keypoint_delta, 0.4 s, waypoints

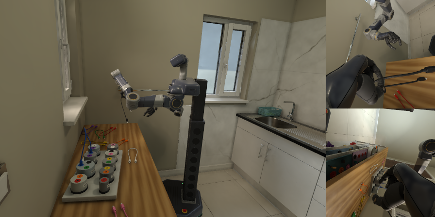R -131 523 1668, -65 54 -54, 64 0 -77, 19, tips 15 23 124, 15 70 125, 6 44 74, -10 40 66, -22 39 59. L -308 335 1524, -20 97 16, -63 0 -78, 0, tips 18 -40 107, 19 -53 109, 7 -45 63, -10 -43 56, -22 -42 51. Base. Camera 1504, 2 26 97, 100 -6 0

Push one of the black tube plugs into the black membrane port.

R500500502503500497497500503t500499500i499500500m500500500r500500499l501500500 L500500502497500496503500504t504475480i506525479m500500500r500500500l501501501 B488541526
